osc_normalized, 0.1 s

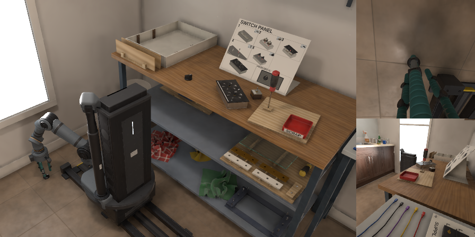R 553 236 53, 0 0 -100, 79 -61 0, 51. Base. Camera -1155 783 1745, 53 -60 -60, -72 -69 5

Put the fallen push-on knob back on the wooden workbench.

[-0.004, -0.001, -0.042, 0.000, 0.000, -0.025, 0.20, 0.000, 0.000, 0.000]
